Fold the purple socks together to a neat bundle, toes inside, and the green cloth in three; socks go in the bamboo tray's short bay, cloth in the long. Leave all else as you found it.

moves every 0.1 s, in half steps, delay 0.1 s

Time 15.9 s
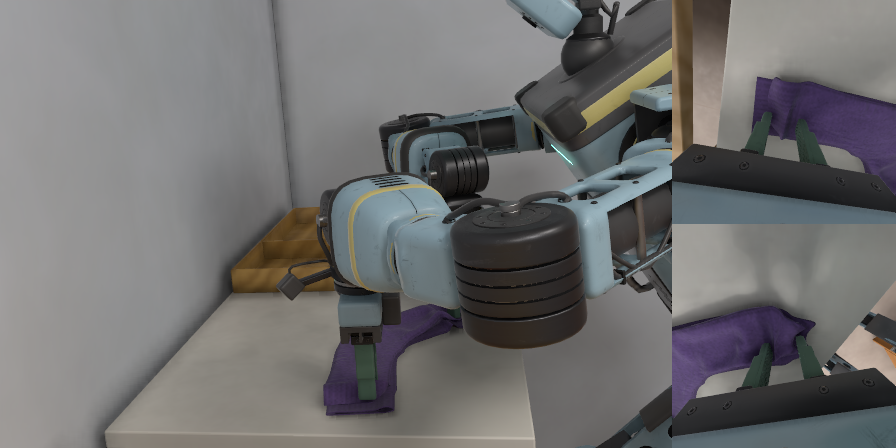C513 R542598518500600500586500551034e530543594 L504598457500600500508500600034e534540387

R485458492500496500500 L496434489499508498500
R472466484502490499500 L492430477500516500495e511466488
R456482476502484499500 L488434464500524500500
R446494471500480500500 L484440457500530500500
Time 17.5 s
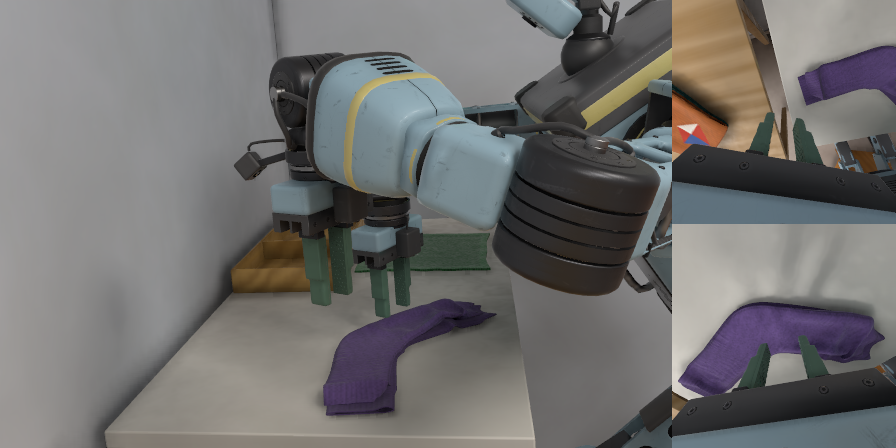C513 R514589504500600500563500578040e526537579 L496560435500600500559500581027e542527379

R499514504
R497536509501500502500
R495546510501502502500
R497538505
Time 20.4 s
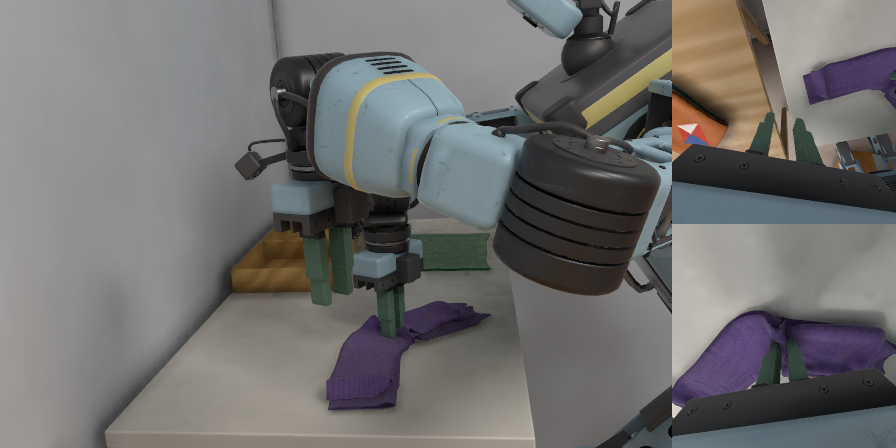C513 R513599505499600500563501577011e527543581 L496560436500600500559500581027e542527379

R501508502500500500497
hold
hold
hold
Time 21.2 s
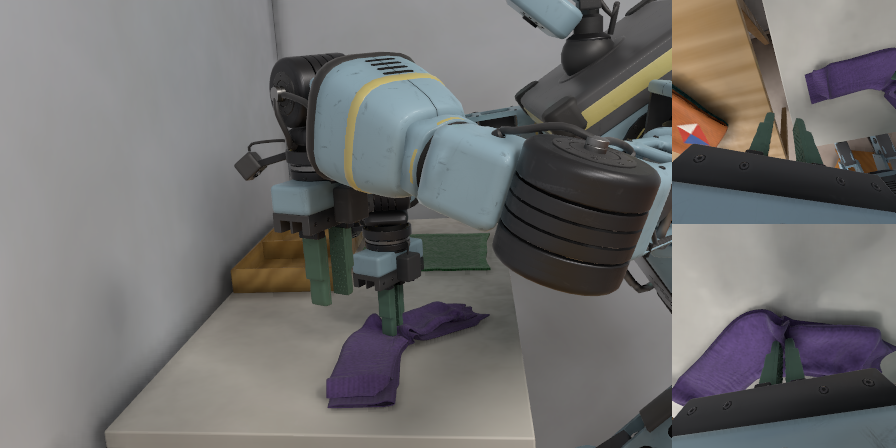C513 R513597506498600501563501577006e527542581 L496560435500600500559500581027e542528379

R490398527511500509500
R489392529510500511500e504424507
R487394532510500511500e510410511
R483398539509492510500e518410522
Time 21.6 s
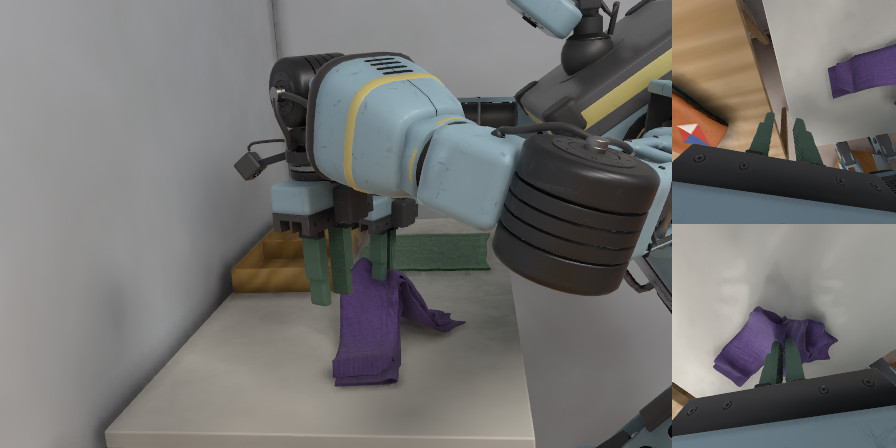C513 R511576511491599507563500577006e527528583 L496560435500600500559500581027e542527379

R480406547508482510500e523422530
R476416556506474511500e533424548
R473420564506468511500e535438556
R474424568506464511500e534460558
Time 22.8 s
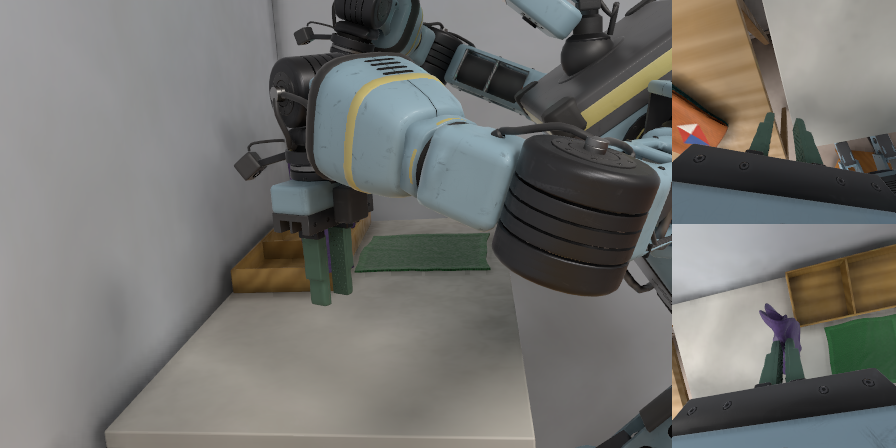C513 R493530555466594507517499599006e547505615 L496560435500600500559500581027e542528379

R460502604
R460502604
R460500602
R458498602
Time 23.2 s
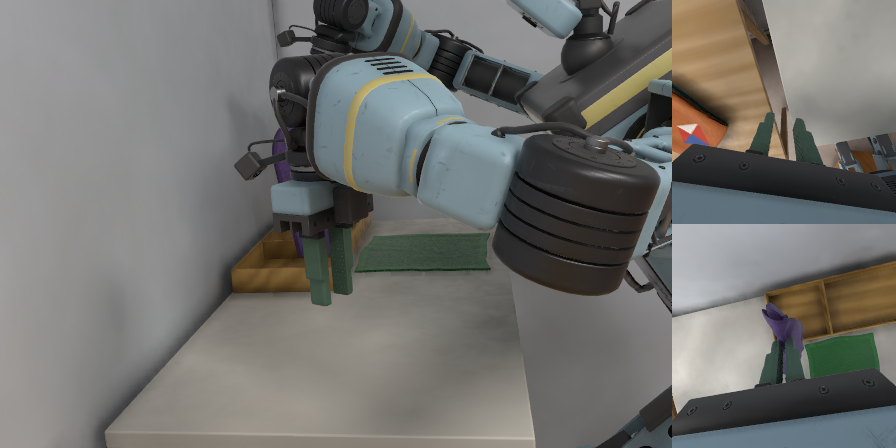C513 R485531578466594506517500599006e553509625 L496560436500600500559500581027e542527379

R459500600e516506518
R464502590
R472500575
R485500543
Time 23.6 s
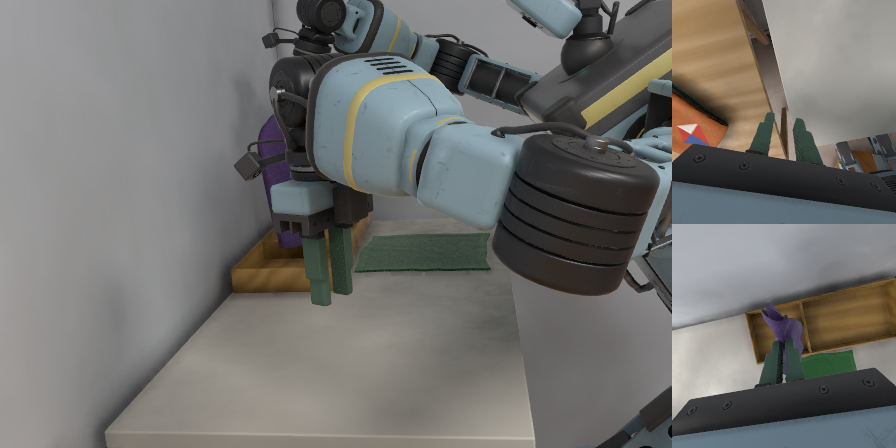C513 R476530600465594506517500599006e557511629 L496560436500600500559500581027e542527379

R494498515
hold
hold
hold
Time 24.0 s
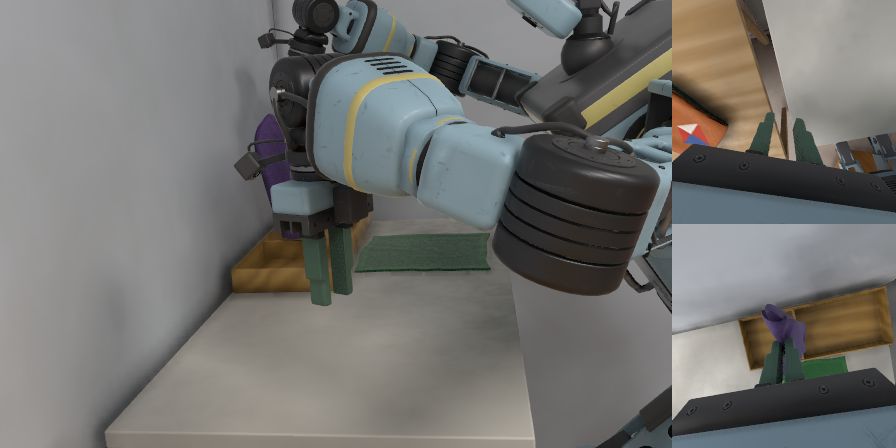C513 R474530606465594506517499599006e557512630 L496560435500600500559500581027e542527379

hold
hold
hold
hold
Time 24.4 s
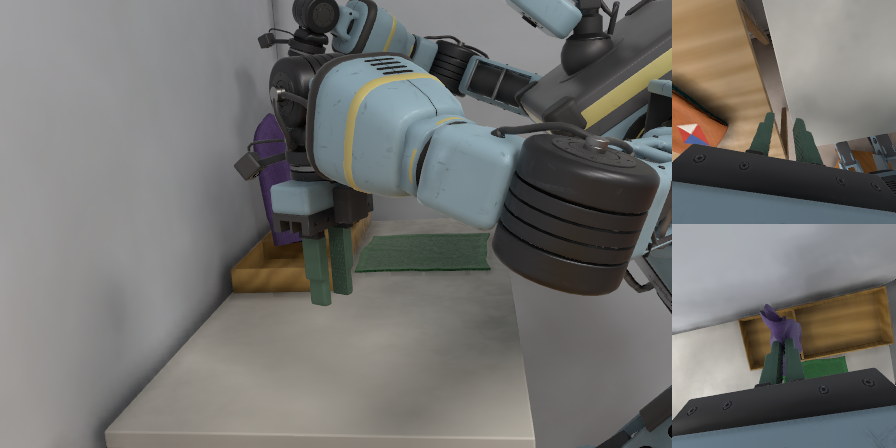C513 R474530605465594507517499599006e557512630 L496560436500600500559500581027e542527379

hold
hold
hold
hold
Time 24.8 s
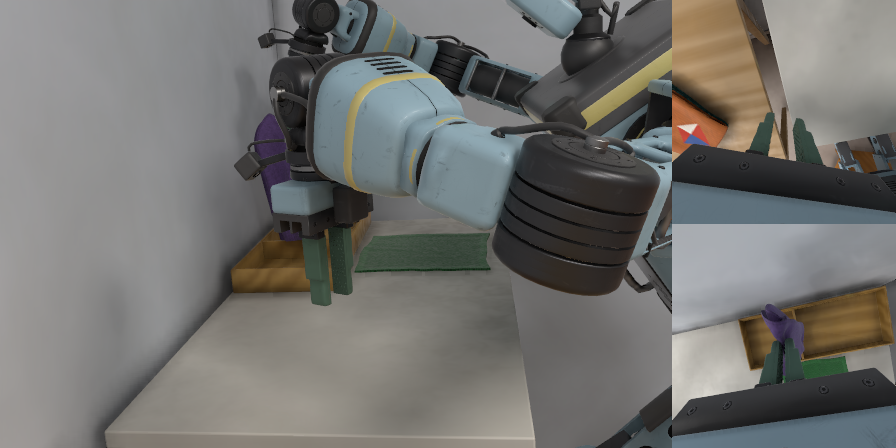C513 R474530605465594506517499599006e557512630 L496560436500600500559500581027e542527379

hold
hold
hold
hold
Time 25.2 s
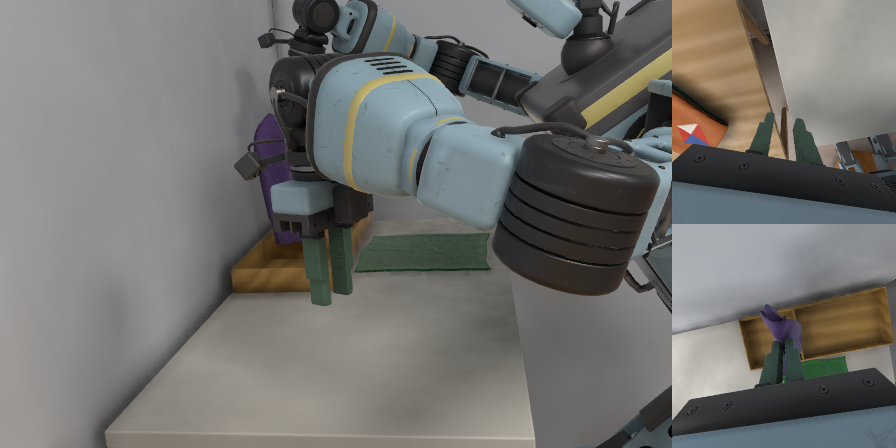C513 R474530605465594506517499599006e557512630 L496560436500600500559500581027e542527379

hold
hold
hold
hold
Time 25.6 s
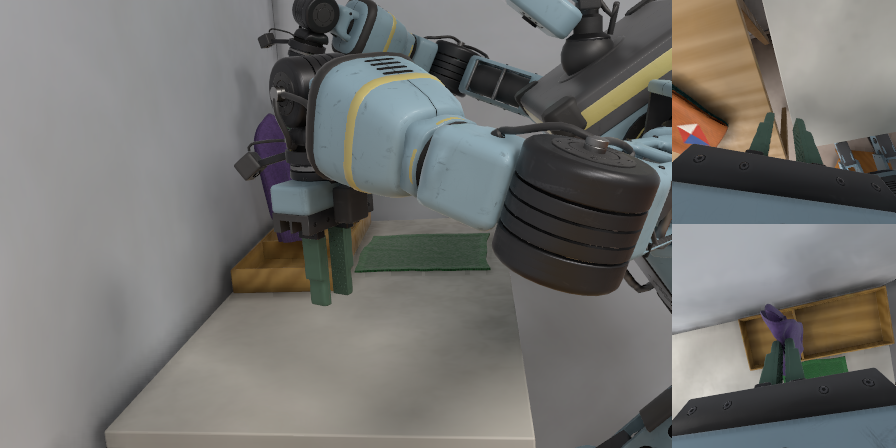C513 R474530605465594506517499599006e557512630 L496560436500600500559500581027e542527379

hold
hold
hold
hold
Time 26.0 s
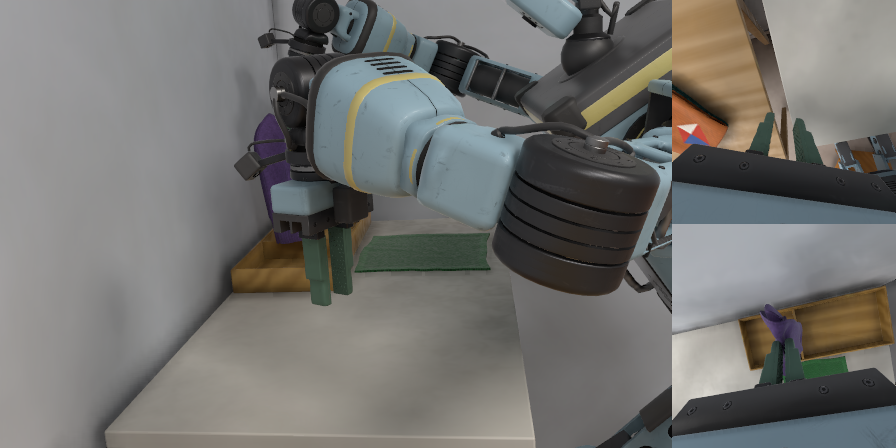C513 R474530605465594506517499599006e557512630 L496560435500600500559500581027e542527379

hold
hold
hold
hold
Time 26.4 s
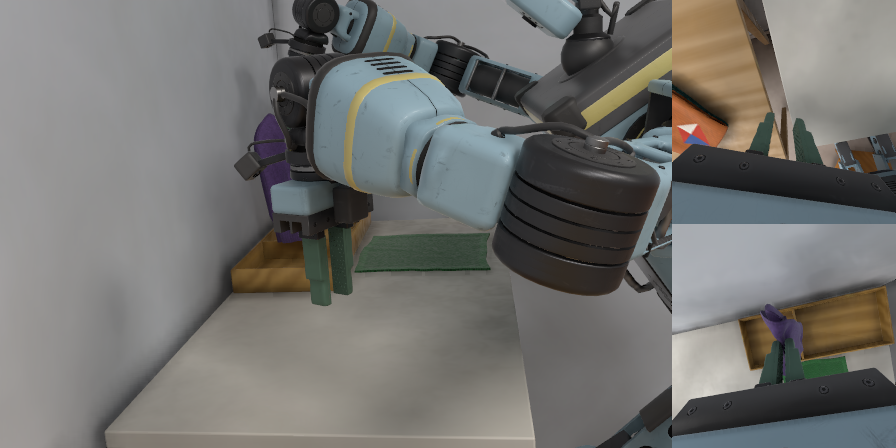C513 R474530605465594506517499599006e557512630 L496560435500600500559500581027e542527379

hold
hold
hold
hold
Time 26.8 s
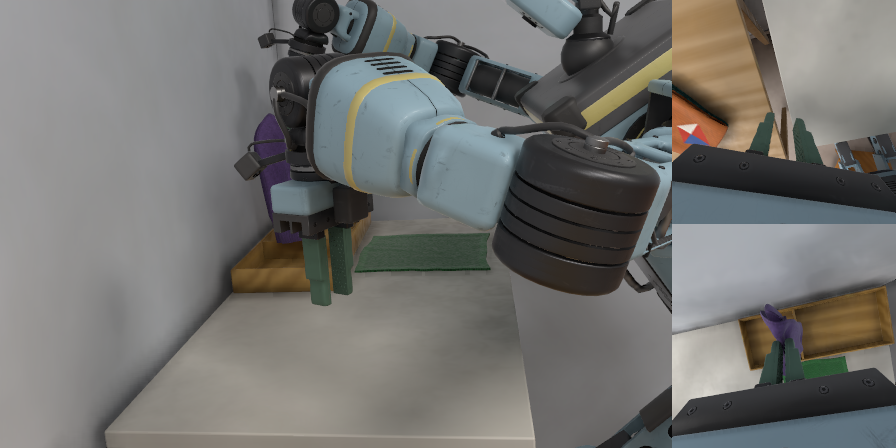C513 R474530605465594506517499599006e557512630 L496560435500600500559500581027e542527379

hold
R499528492
R501558483
R498576473
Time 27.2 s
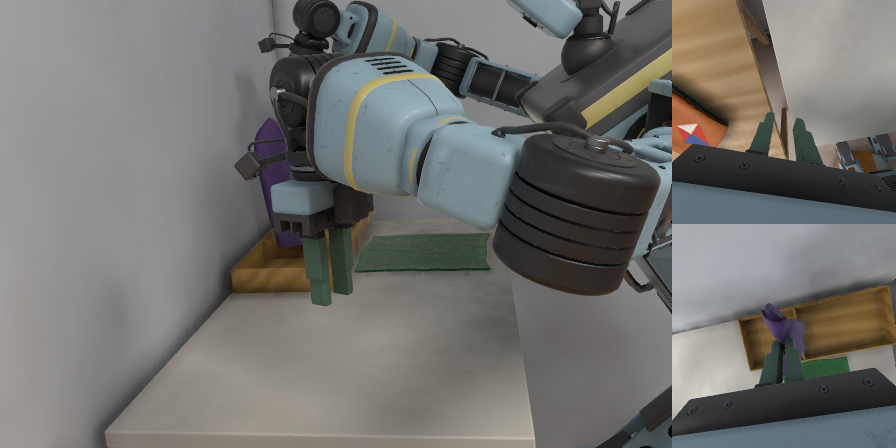C513 R474535604465594507517499599006e557513630 L496560435500600500559500581027e542527379

R496580461497498499500e495528504
R493574447
R493564439
R491558435
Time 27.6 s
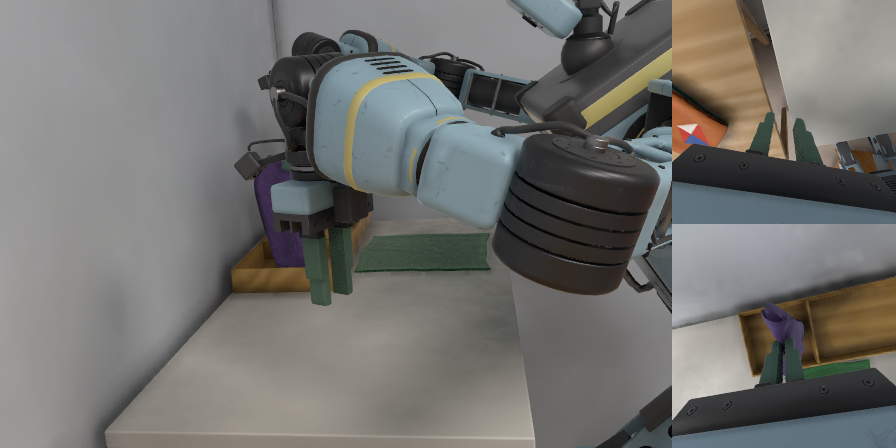C513 R473551595466594506516500599006e555519631 L496560436500600500559500581027e542527379

R489558436
R489560436
R490558438e472514473
R492554444
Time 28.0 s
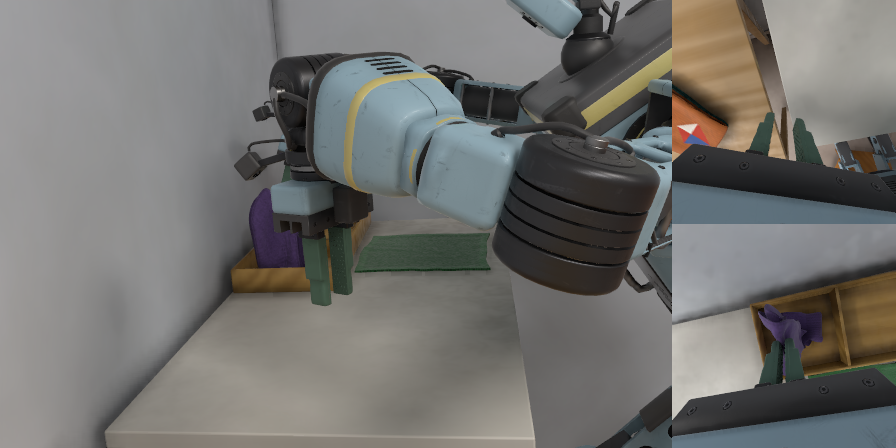C513 R471564581466594506516500599006e549524626 L496560436500600499559500581027e542527379

R495546453
R499532485496506495500
R505518522494516489500
R510514543491522484500
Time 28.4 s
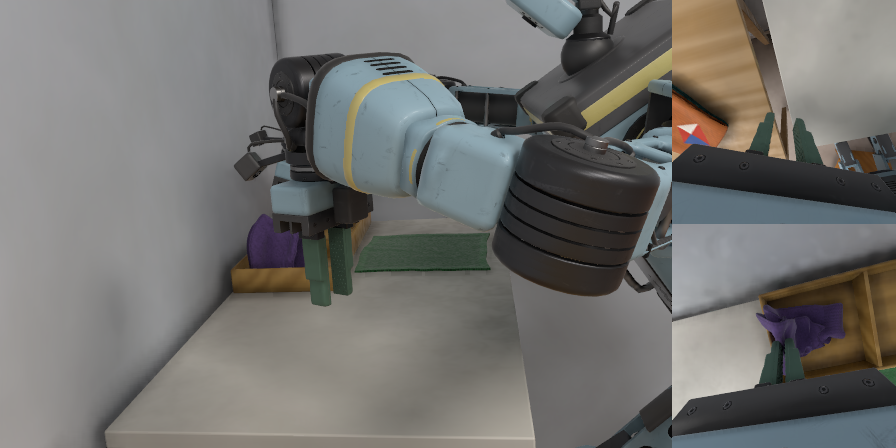C513 R470572575469595506520501598006e545527621 L496560435500600500559500581027e542527379

R514516548490524482500
R513524553492524482500
R513530551494522481500
R511536547494520483500
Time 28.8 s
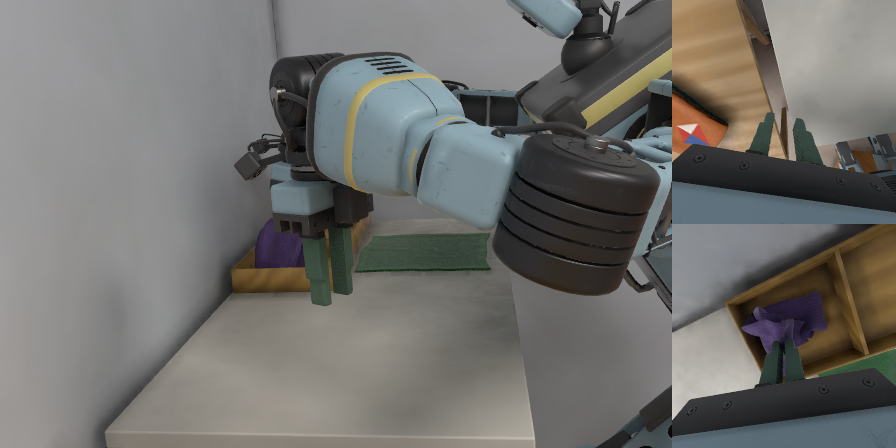C513 R472577585482598503537504593006e547530624 L496560435500600500559500581027e542527379

R511540545495520485500
R510542543498520486500
R509540541498518488500e506510506
R508540537496516489500
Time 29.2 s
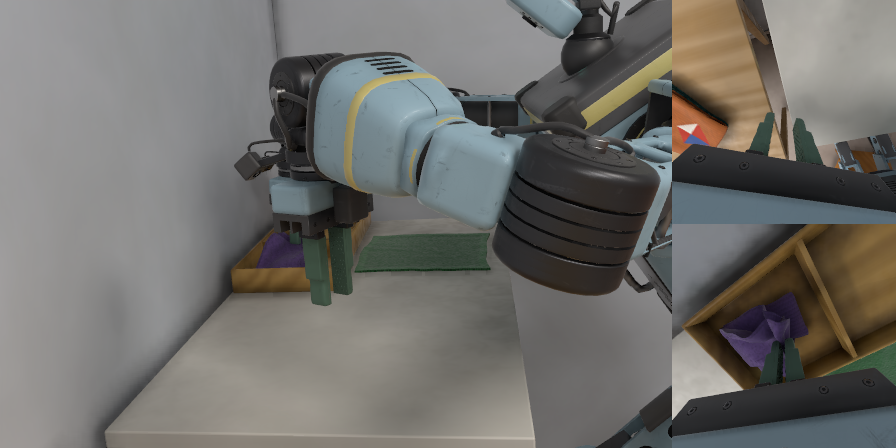C513 R475586595494600502551502586006e548534625 L496560436500600500559500581027e542527379

R507534534496514489500
R504520520
R502506506
hold
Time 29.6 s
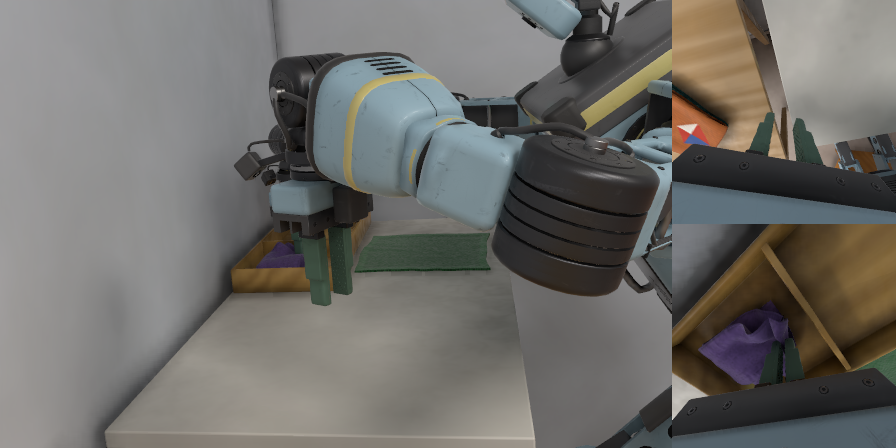C513 R476592601500600500557500582006e548536626 L496560436500600500559500581027e542528379

hold
hold
R500500500500500500534
hold
hold
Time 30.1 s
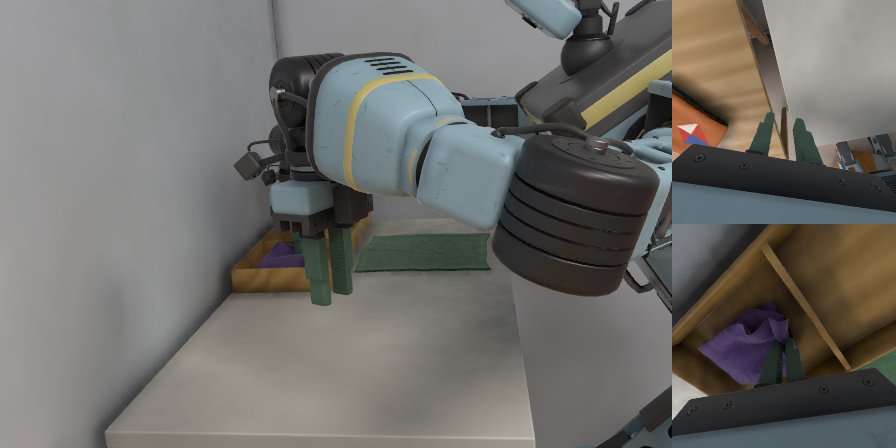C513 R476592601500600500557500582013e548536626 L496560436500600500559500581027e542528379

hold
hold
R500480500 L503504516500506500500
R500452500 L509508539502514499500
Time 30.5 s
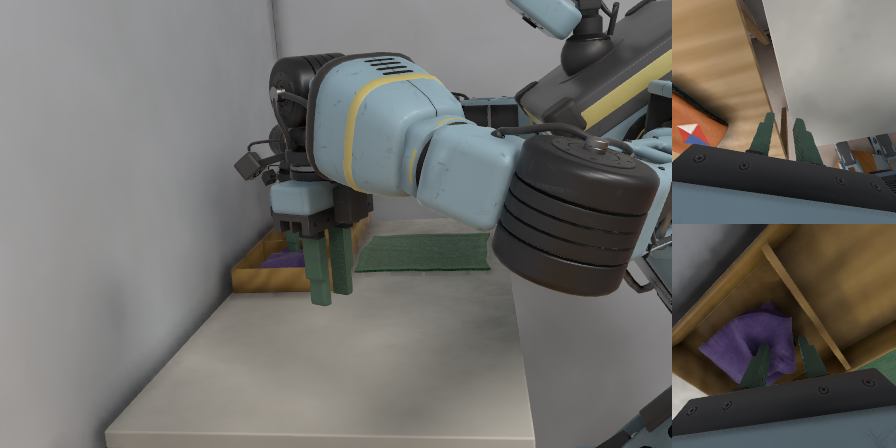C513 R476591601500600500557500582040e548536626 L496560436500600500559500581027e542528379

R503430495500502500500 L513512565502520499500
R508424487500506500494 L517518585500524500500
R514442479500514500500e502470499 L519522597500524500500e451498548
R517470475500522500496 L521520601500520500500e448498559
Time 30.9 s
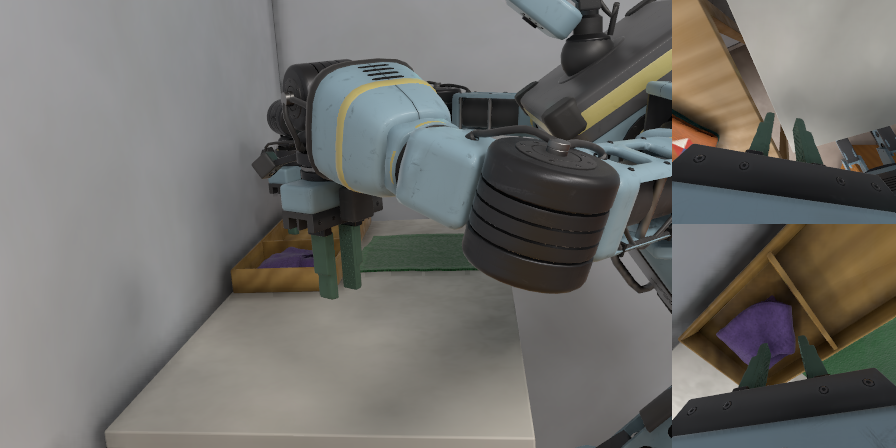C513 R477578599500600500559500581034e548531626 L499563448500600500570500572027e536528385

R520490472500526500500 L521520603500518500500e448500566
R523500469500528500500 L522522604502518499500e450502571
R524500465500528500500 L519520603502518499500e453504574
R526506464500526500500 L521522603502518499500e455508582
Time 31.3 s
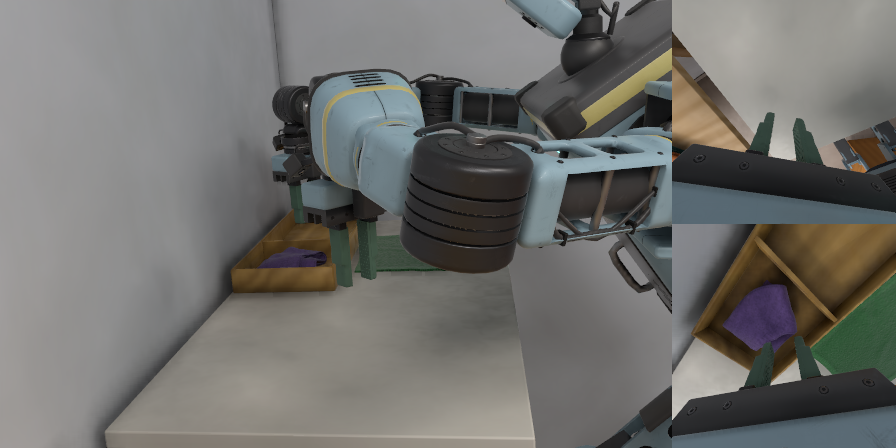C513 R481574593500600500573500569030e549529627 L503567471500600500580500561027e525528399

R524504465500524500500 L521520603500516500500e461502585
R523506467500520500497 L521520603500514500500
R523510467500516500500 L521522603502512499500
R521510468500516500500 L521522601502510499500
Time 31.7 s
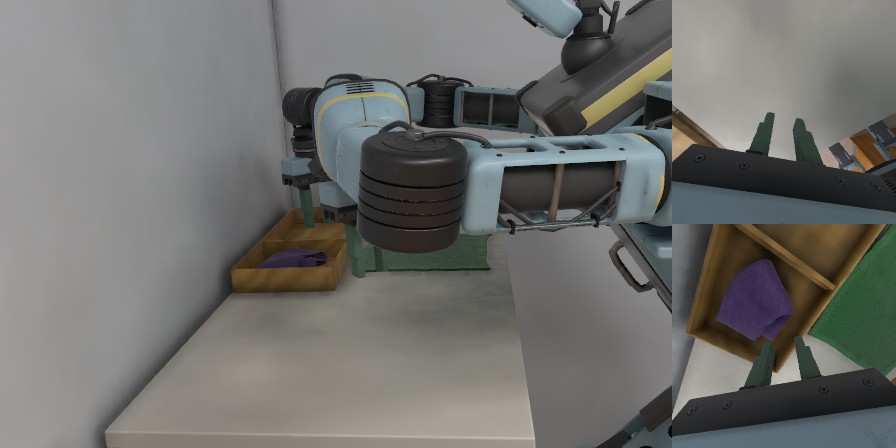C513 R487575585500600500584500554026e550529627 L507572493501600499586500550027e516529419

R523512467500516500500 L521522601501510502500
R523512467500516500500 L523520602501512502500e490502596
R520510472500514500500 L520518592502512499500e495504588
R516508478500510500500 L516514575502508499500e500502571
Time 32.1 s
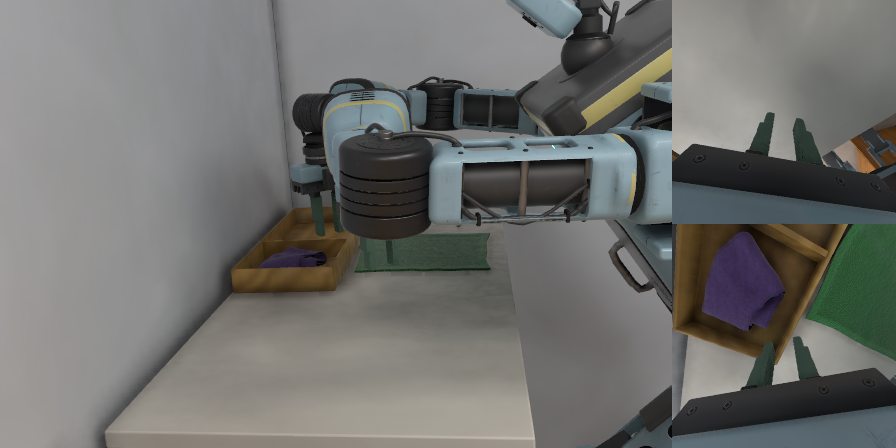C513 R491578578500600501590500543027e550530627 L512577515500600499590500543027e512531440

R510506484500506500500 L509510546502504499500e502504544
L504504518
L501502502
hold
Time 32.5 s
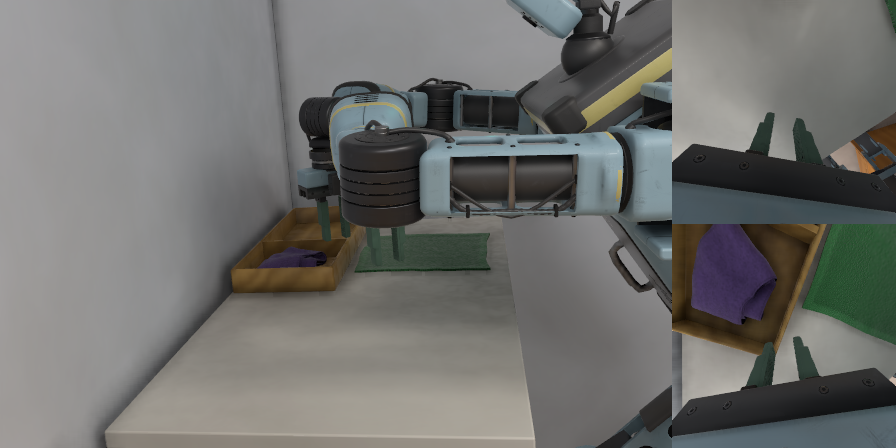C513 R494579575500600501592500539027e549531627 L514579526501600500592499539027e512531450

hold
hold
B500500498
B500500491
B501501479
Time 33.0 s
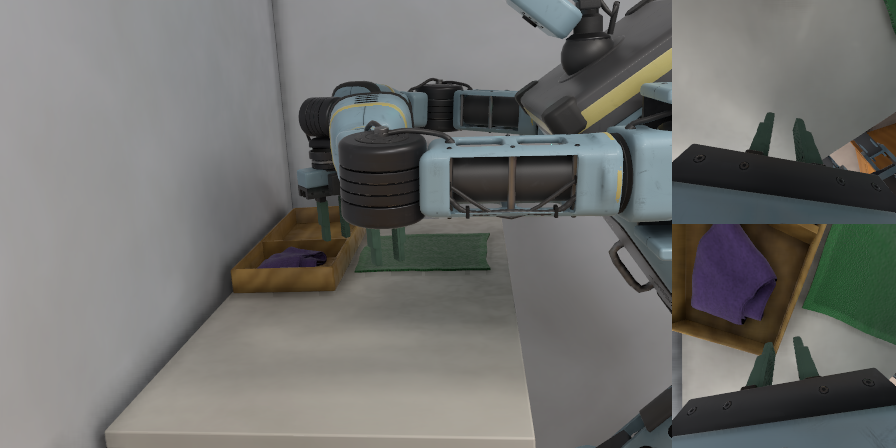C513 R494579575500600501592500539027e550531627 L514579526501600500592499539027e512531450

B502501465
B502501452
B502502442
B502502434
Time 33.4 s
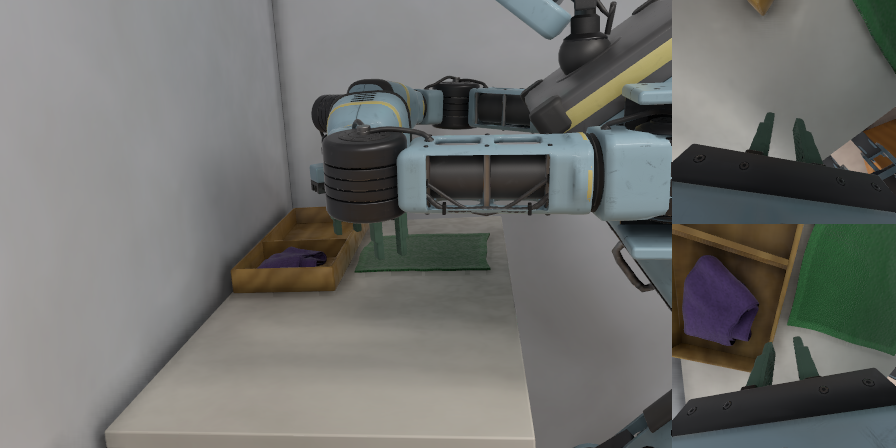C513 R500579587500600501596500529027e561531633 L516579537501600500595499530027e506531461

B503502429
B503502426
B503502426
B502502428
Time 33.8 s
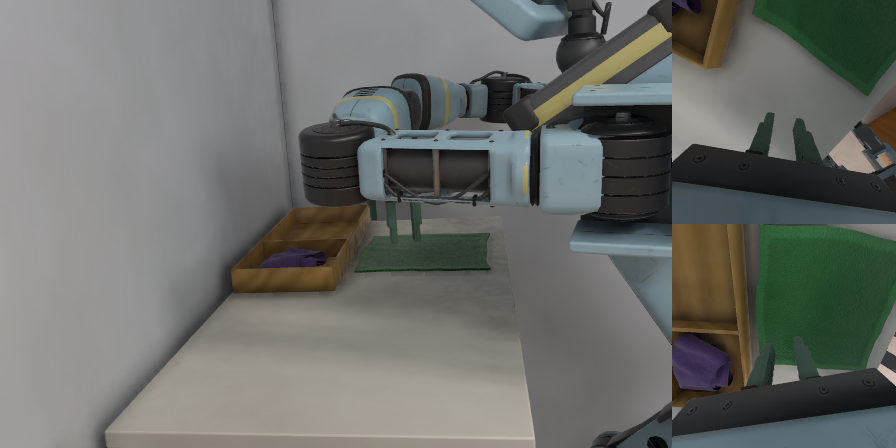C513 R519579610500600501600500509027e589531642 L524579558501600500600499509027e499531486

B502502434
B502501442
B502501452
B502501463
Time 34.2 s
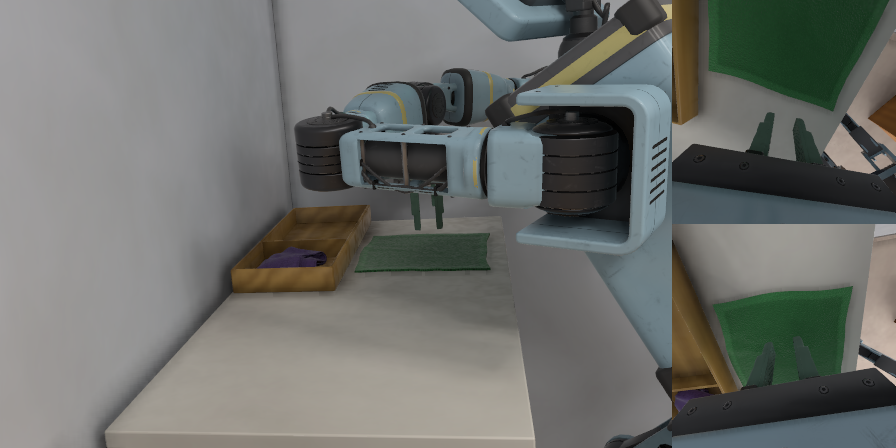C513 R542579628500600501599500488027e616531646 L536579575501600500599499489027e497531510

B501501476
B500500490
hold
hold
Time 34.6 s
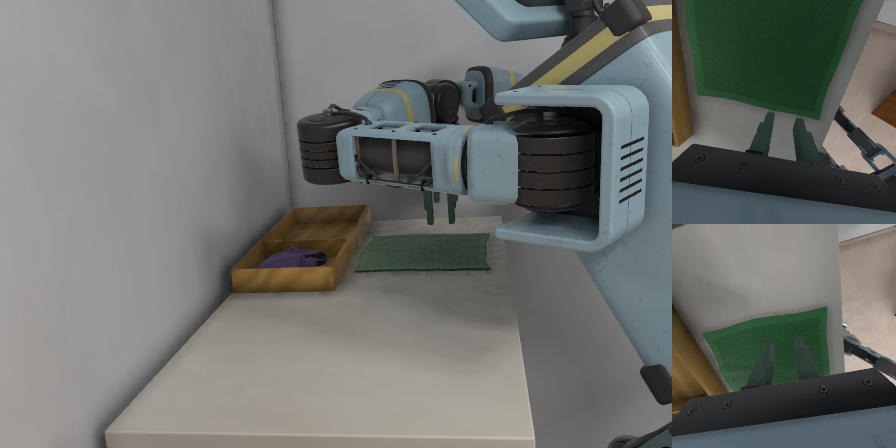C513 R552579634500600500598500480027e627531645 L541579582501600500598499481027e497531520

hold
hold
hold
R502516499 L502516499
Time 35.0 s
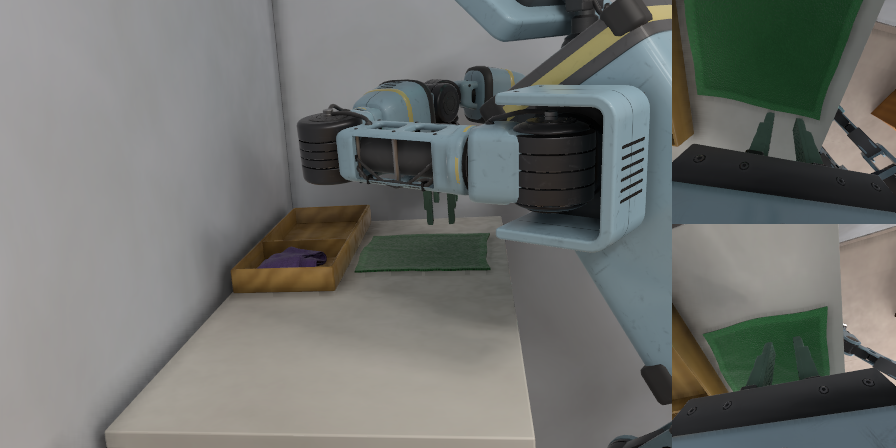C513 R551579633500600501598500481027e627531645 L541579582501600500598499481027e497531520

R505550496500502500500 L501550497500502500500
R507574496 L503574497501504502500
R507576496498502501500 L504576499
R505562496 L504564499
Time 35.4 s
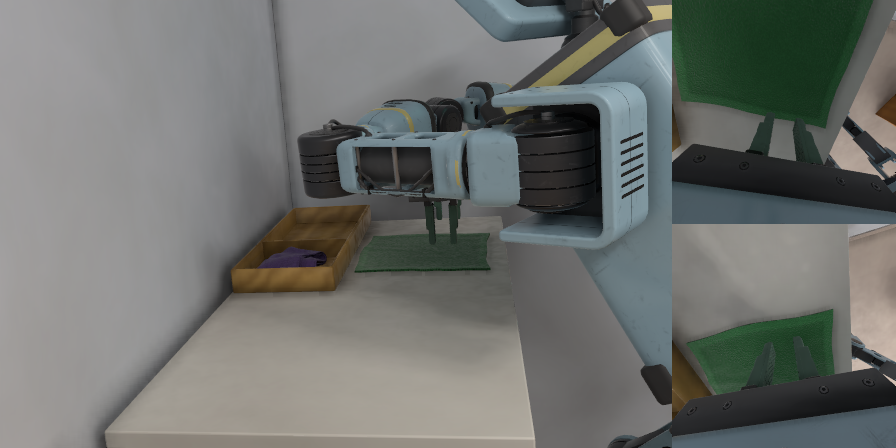C513 R552590633500600500598500480027e628535646 L542591581500600500598500479027e497537520

R501544497 L501546497
R500528500 L500528500
R500516500 L500516500
R502510499500500500497 L500508500
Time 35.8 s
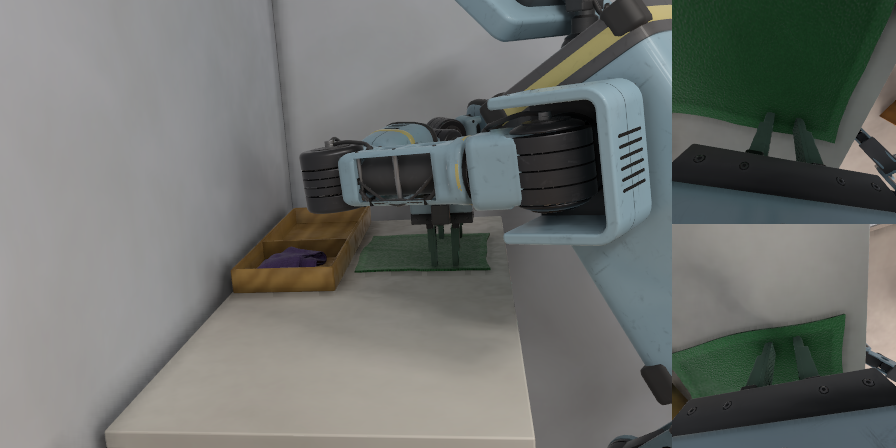C513 R553599633500600500598500479027e628540646 L542600581500600500598500479027e497543519

L500506500500500500497
L500508500
hold
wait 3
R502508499499500498493 L500506500500500500493
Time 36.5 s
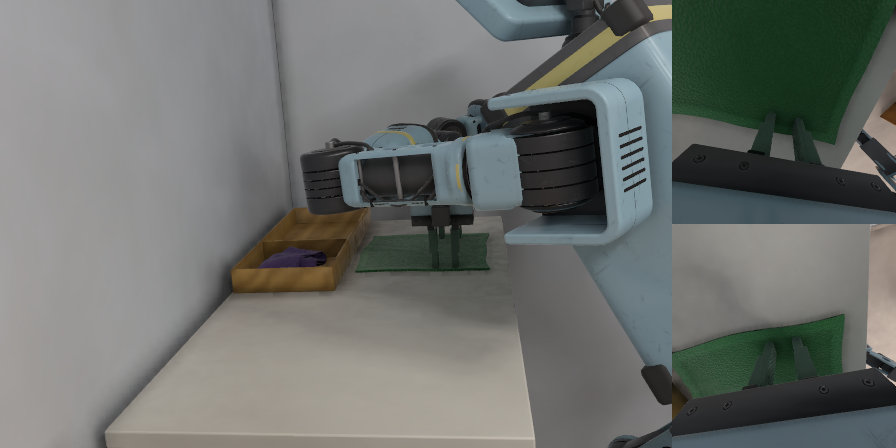C513 R553599633499600500598501479024e628540646 L542600581500600500598500479025e497543519

hold
R500508500499500498493 L500506500499500498493
R500508500499500498493 L500506500499500498493
R503508501500500500494
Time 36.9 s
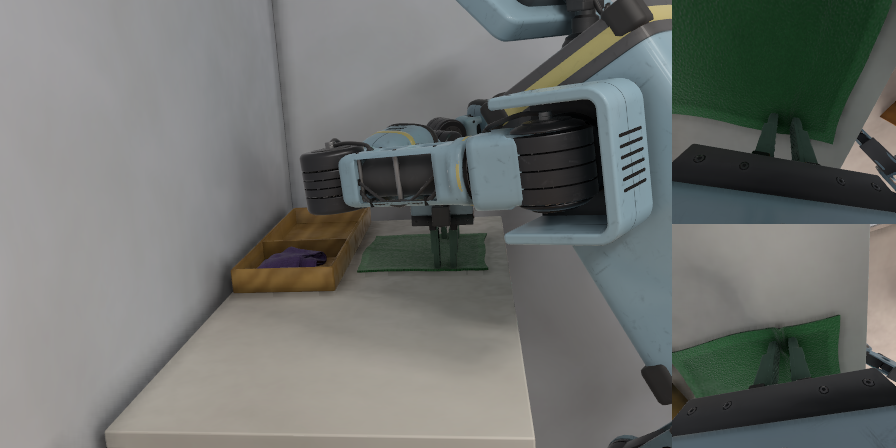C513 R553599632500600500598500479011e628540646 L542600581500600501598500479013e497543519

R503508501500500500496 L498508501498500501495
R503508501499500498497
L500506500500500500497
R501508502499500498497
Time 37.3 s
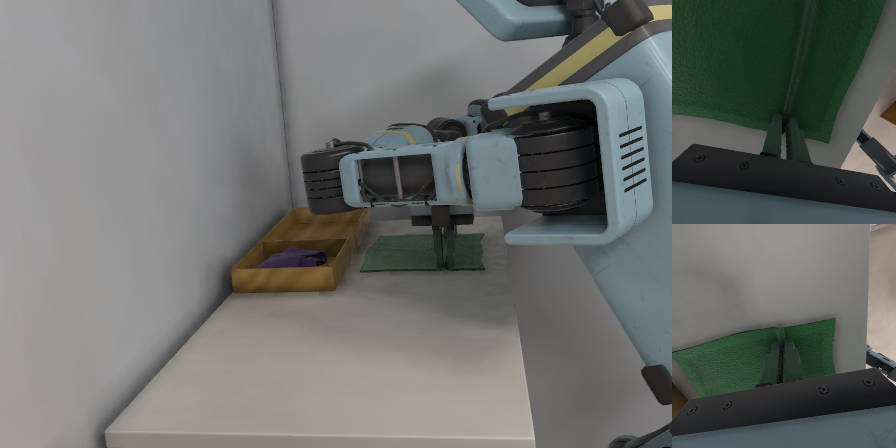C513 R553599632499600500598501479004e628540646 L542600581500600500598500479006e497543520

hold
R499496504501500502500 L496496501499500503500
R492472509500500506500 L489470506500500506497
R482442514502500512500 L483440512502500512500
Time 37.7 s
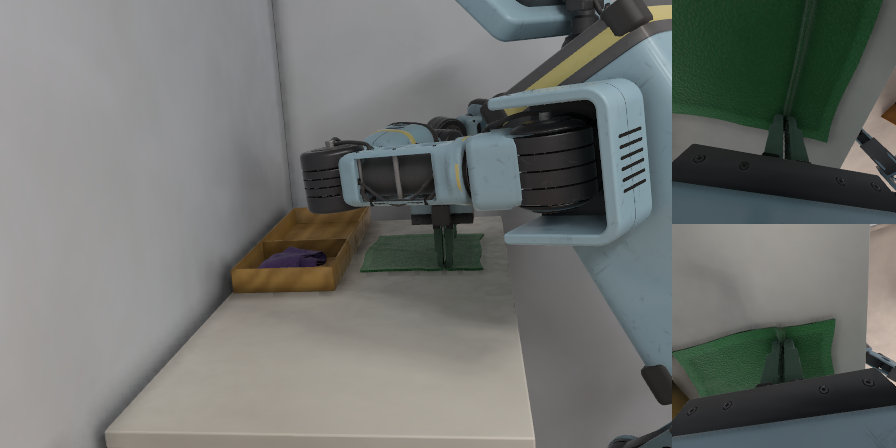C513 R552598633499600500598501479004e628540646 L541599581499600500598502479004e497543520

R477418518504500518500 L478416516502500518500
R475408521504498520500e511462503 L474406517502498520500
R471408522504498520500e506460500 L473404520502498520500e512428511
R463410527504498518500 L468408523502498520500e519428513
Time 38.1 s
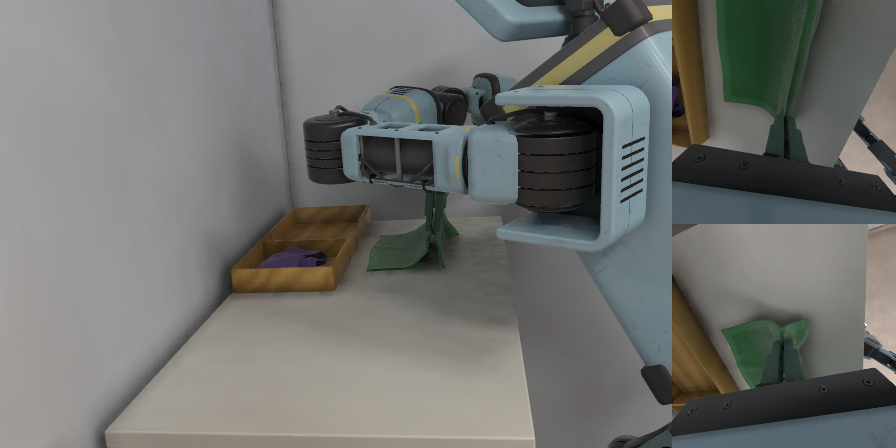C513 R547580637486599502597515480004e631534646 L537580585486599503597514480003e499532522

R454416534504500518500 L458416531502498518500
R448424540504500518500 L449424538502500518500
R441430545504498518500 L444430542504500518500e525434506
R435432547506498517500 L441432545504498518500e530434507
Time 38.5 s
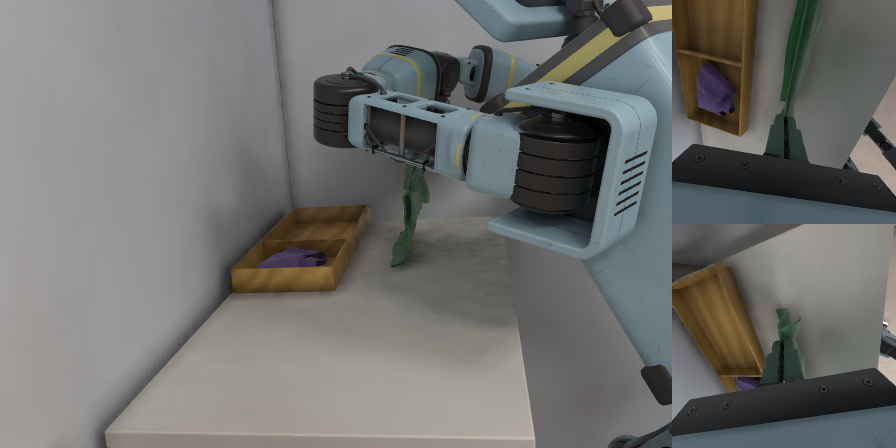C513 R537562644473596504594527482004e627528645 L527562592472596504594528481003e503519524

R435432547506498519500 L439432545504498518500e531452511
R430438538504498520500 L434440536504498520500e523466507
R420450520506498523500 L424452519506496523500
R420466499506496523500 L423466498505496522500
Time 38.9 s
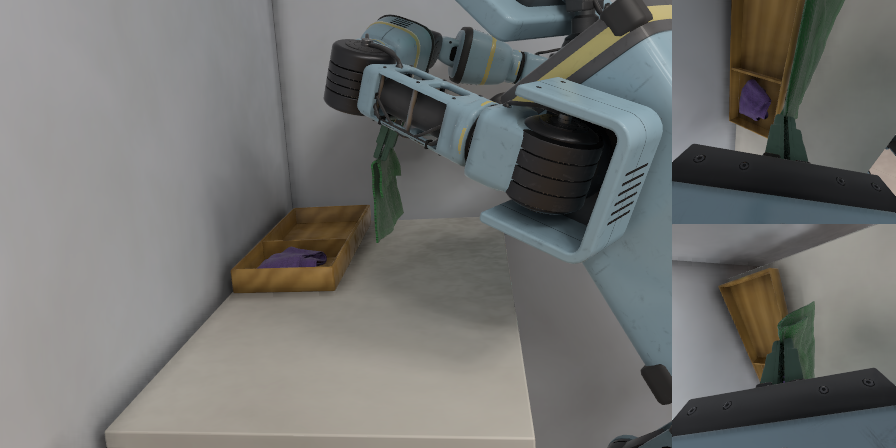C513 R522548653460591506590540484004e618523642 L514548601459591507590541484003e509507526

R435486481504496520500 L437484481502496518500
R458498480502498514500 L458496480502498514500
R482500489 L482502489
hold
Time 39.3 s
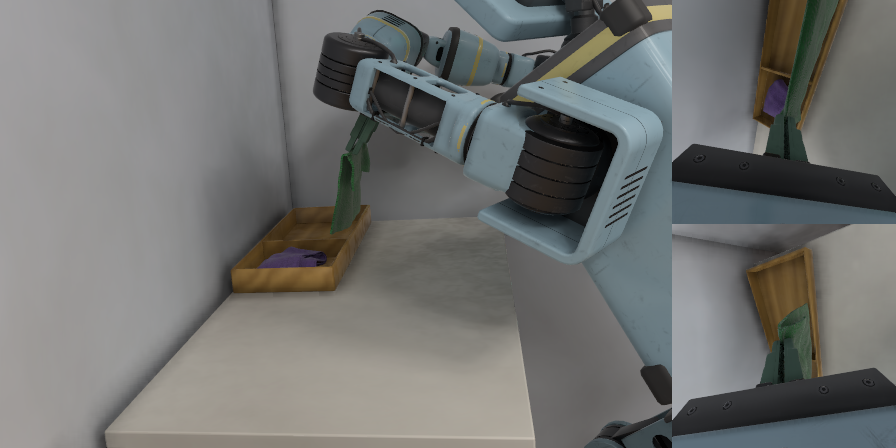C513 R510545650449586507585552487004e611523640 L502545598449586508585552487003e506505522

hold
hold
B503499500
B514496498
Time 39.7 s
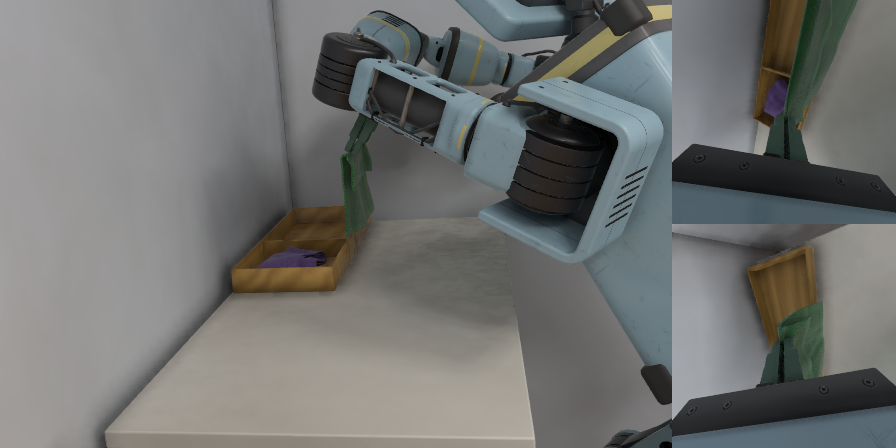C513 R510545650449586507585552487004e611523640 L502545598449586508585552487003e505505521

B530491495
B541487493
B544486493
R499502503 B538488494
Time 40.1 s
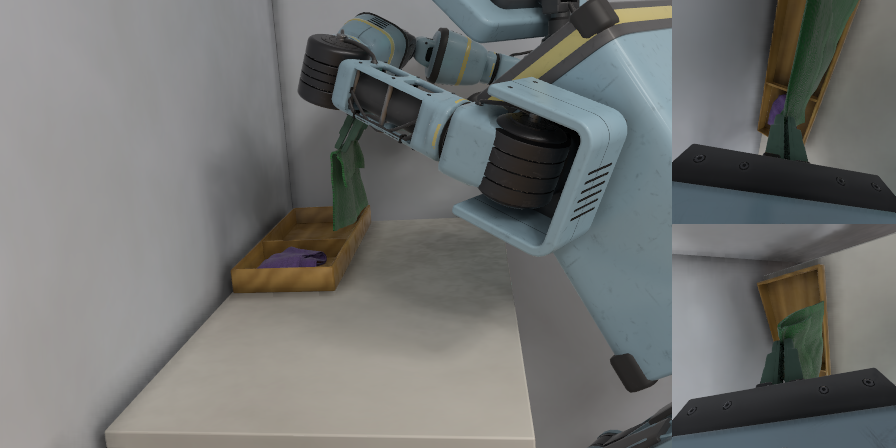C513 R505545663449586508584552486004e606523649 L496545612449586509584552486003e500505532

B524493496
hold
hold
hold
